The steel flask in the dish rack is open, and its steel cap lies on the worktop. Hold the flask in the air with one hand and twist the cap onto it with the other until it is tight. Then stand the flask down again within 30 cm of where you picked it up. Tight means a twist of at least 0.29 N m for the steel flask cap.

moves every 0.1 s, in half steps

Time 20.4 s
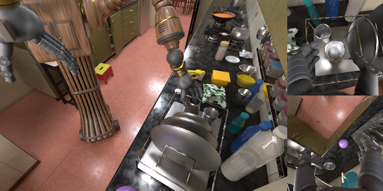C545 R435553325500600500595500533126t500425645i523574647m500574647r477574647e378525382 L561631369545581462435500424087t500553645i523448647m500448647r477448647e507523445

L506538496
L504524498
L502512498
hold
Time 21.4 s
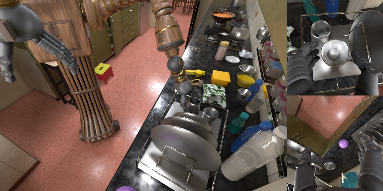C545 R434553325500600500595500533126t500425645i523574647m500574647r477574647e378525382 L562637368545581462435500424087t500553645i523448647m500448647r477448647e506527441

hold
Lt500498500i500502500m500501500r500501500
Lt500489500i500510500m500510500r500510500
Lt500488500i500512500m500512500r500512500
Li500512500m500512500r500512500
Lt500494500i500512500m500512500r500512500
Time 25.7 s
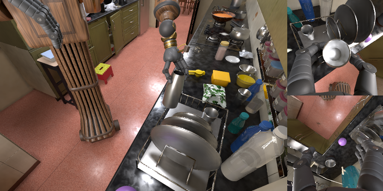C545 R434533323502600503596497529113t500434646i523566647m500566647r477566647e377501382 L538604380520575437415482451060t500541645i523471646m500463647r477465647e519515490

R498554484512514492500t500497499 L452504504488514502500
R500558482512514490500e500596460 L452506504488514502500
R500574478516518488500 L440512498486516504500e494596546
R498596472520524484500i500501500m500501500r500501500 L428518492484520504500e490576526
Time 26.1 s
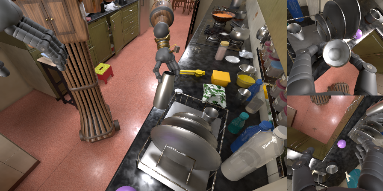C545 R435545320510599511598489519116t500432645i523566647m500566647r477566647e376516374 L527605381511569429410476462060t500541645i523471646m500463647r477465647e519536503

R496584474518522486500 L438518488488516500500e482606530
R492562484514516490500 L448512488490512500500e476620524
R494548494512512492500 L454510492490512502500e476598512
R496552494512514492500 L456512492490512502500e472590506
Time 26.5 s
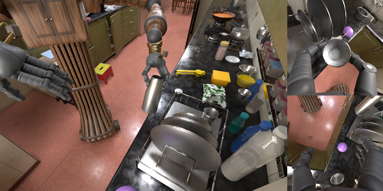C545 R434563315522595523597478500118t500431645i523567647m500567647r477567647e372527370 L513609377501562422407472477060t500541645i523471646m500463647r477465647e514558508

R498570492516518492500e480444496 L448518484490514502500
R498588488518520490500 L434524474488516502500
R492604488522526488500 L422528466486518502500
R488610490524528488500 L416528464486520502500i500516496r500521495
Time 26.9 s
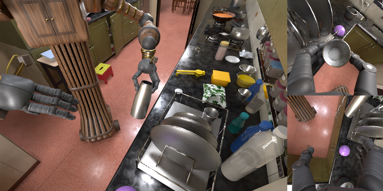C545 R434581313532589531594472482118t500431645i523567647m500567647r477567647e368525367 L499614372491555417405470491060t500541645i523471646m500463647r477465647e502585506

R486602492522526488500 L412528460486522502500
R472600512520528488500 L408530458486522502500
R462592528522528488500 L408530458486522502500e394596448
R450586540520528488500 L408530458486520502500e398584446
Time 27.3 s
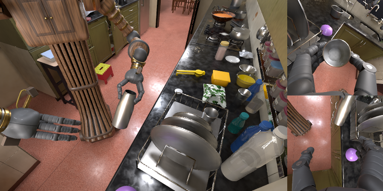C545 R429603314545579542587472460118t500431645i523567647m500567647r477567647e363538364 L479621363476546414405469509060t500541645i523471646m500463647r477465647e479607496

R440584550518530488500 L410532456486520502500e404576446
R440580558514534488500 L410530456486520500500e408562444
R450594566512542490500 L412530458486520500500e412550444
R472596562506548494500 L412530458486520502500e418542446
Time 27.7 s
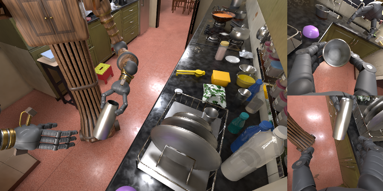C545 R420623322553565554580482443118t500431645i523567647m500567647r477567647e356553363 L459628353463537415408470527060t500541645i523471646m500463647r477465647e457619484

R500584552496552496500 L422522462488518502500e432532450
R514590552494552500500 L436520472490514500500e446524460
R530582552490548502500 L454514480492510500500e462520470
R544574552488540502500 L468510486496508502500e476518478
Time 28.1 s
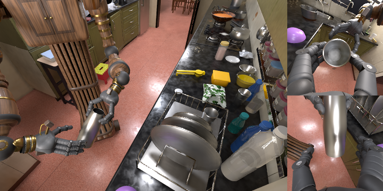C545 R424642327564559550567489427118t500431645i523567647m500567647r477567647e355566367 L445633346455531416412472538060t500541645i523471646m500463647r477465647e444621476

R546560548486530502500 L482504492498504500500e488516488
R540542540 Le496516496
R530526532 L500498502e502514500
R518516526 Le504514500
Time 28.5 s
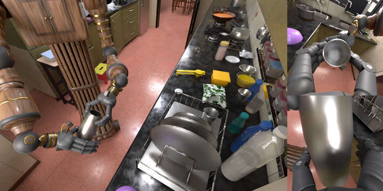C545 R434655334569560542559488420118t500431645i523567647m500567647r477567647e359572372 L442634344452530417413473540060t500541645i523471646m500463647r477465647e442622474

R508506518492510502500 Le504514500
Le502514500
Le502514500
R498498510 Le502514500
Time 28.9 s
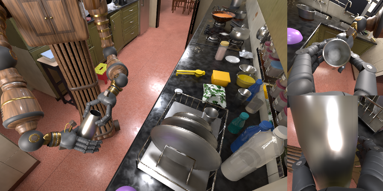C545 R436657336569560540558488419118t500431645i523567647m500567647r477567647e360572372 L442634345452530417413473540060t500541645i523471646m500463647r477465647e442622474

Le502514498
Le502514498
Le502514498
Re502502502 Le502514500
Re502502502 Le502514500
R500498500500500500500
hold
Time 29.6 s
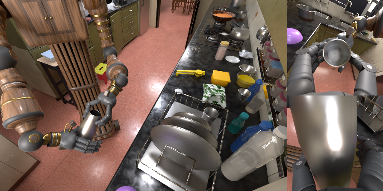C545 R436657336569560540558488419118t500431645i523567647m500567647r477567647e360572372 L442634345453530417413473540060t500541645i523471646m500463647r477465647e442622474

R500500502
R502500500
R504500500
R504502500500502498500e496528516
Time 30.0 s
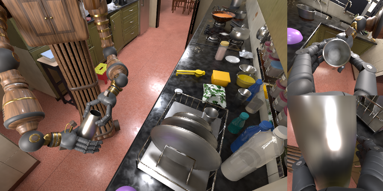C545 R437657335569560540558488419118t500431645i523567647m500567647r477567647e360576374 L442634345453530417413473540060t500541645i523471646m500463647r477465647e442622474

R504500500e494534520
R504500502e494538528
R502498504498502500500e494542528
hold
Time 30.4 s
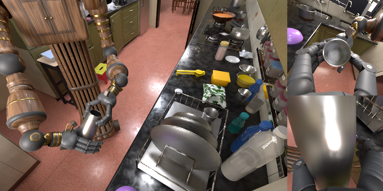C545 R437657335570560539557487419118t500431645i523567647m500567647r477567647e358584379 L442634345453530417412473540060t500541645i523471646m500463647r477465647e442622474

R500496506t500500499
R498496508500504500500
R496494508
R494496508498502500500
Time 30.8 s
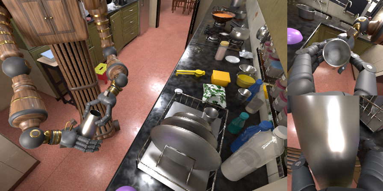C545 R437656337571560537555486418118t500431644i523567647m500567647r477567647e357591385 L442634345453530417413473540060t500541645i523471646m500463647r477465647e442622474

R496496506498502500500
R498498504t500500501
hold
hold
Rt500509500i500492500m500492500r500492500
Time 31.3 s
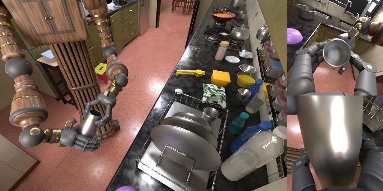C545 R436656337571561536554486417118t500431645i523567647m500567647r477567647e356594388 L442634345452530417413473540060t500541645i523471646m500463647r477465647e442622474

Rt500512500i500488500m500488500r500488500
Ri500488500m500488500r500488500
Rt500507500i500488500m500488500r500488500
Rt500505500i500488500m500488500r500488500
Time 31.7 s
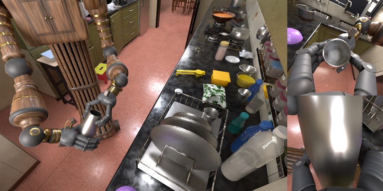C545 R436656337571561536554486417094t500442645i523554647m500554647r477554647e356594388 L442634345452530417413473540060t500541645i523471646m500463647r477465647e442622474

Rt500505500i500488500m500488500r500488500
Rt500506500i500488500m500488500r500488500
Rt500508499i500488500m500488500r500488500
Rt500509500i500488500m500488500r500488500
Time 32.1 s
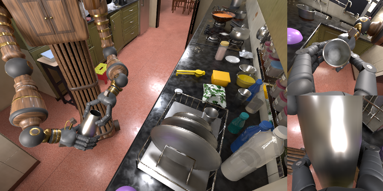C545 R436656337571561536554486417074t500448645i523540647m500540647r477540647e356594388 L442634345452530417413473540060t500541645i523471646m500463647r477465647e442622474

Rt500510500i500488500m500488500r500488500
Rt500511500i500488500m500488500r500488500
Rt500510500i500488500m500488500r500488500
Rt500511500i500488500m500488500r500488500
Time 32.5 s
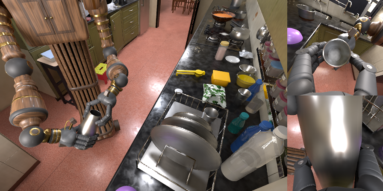C545 R436656337571561536554486417050t500458645i523526647m500526647r477526647e356594388 L442634345452530417413473540060t500541645i523471646m500463647r477465647e442622474

Rt500512500i500499500m500495500r500495500
Rt500506499i500497499m500498499r500498499
Rt500518496i500491497m500492497r500492497
Rt500529491i500483494m500484494r500484494
Rt500532490i500482494m500482494r500483494
Rt500531490i500481494m500481494r500482494 Lt500467492i500517495
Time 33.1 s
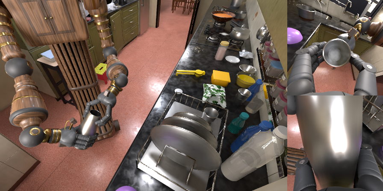C545 R436656337571561536554486417036t500467643i523522645m500521645r477521645e356594388 L442634345453530417413472540060t500541645i523471646m500464647r477465647e442622474

Rt500529491i500482495m500482495r500483495
Rr500483496
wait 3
R498496502
R498492502
R498492502
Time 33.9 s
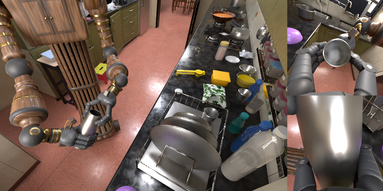C545 R436656337571561536554486417036t500467643i523521645m500521645r477521645e356595388 L442633345452530417413472540060t500541645i523472646m500464647r477466647e442622474

hold
hold
L500498500500500500500
hold
hold
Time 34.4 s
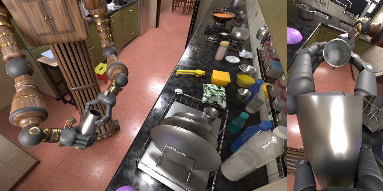C545 R436656337571561536554486417036t500467643i523521645m500521645r477521645e356595389 L442633345452530417413472540060t500542645i523472646m500464647r477466647e442622474

hold
Lt500471494i500514496m500518497r500518496
Lt500487499i500506499m500508499r500508499
Lt500501500i500499500m500499500r500499500
Lt500502500i500498500m500498500r500498500
Lt500502500i500497500m500497500r500497500
Lt500503500i500496500m500496500r500496500
Lt500509500i500483500m500490500r500488500
Lt500512500i500481500m500489500r500487500
